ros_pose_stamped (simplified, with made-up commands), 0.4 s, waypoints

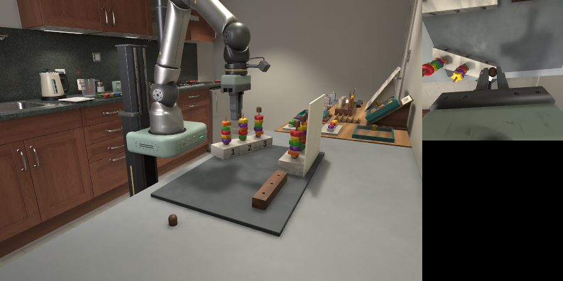R 436 -156 158, 0 0 -100, -3 -100 0, 17. Base. Camera 761 -892 314, -47 84 -28, 87 49 -2
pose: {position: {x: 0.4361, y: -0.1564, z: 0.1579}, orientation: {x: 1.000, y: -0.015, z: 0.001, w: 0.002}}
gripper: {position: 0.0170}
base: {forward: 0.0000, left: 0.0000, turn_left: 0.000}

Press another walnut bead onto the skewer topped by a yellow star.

pose: {position: {x: 0.4217, y: -0.0703, z: 0.1908}, orientation: {x: 1.000, y: -0.015, z: 0.000, w: 0.000}}
gripper: {position: 0.0000}
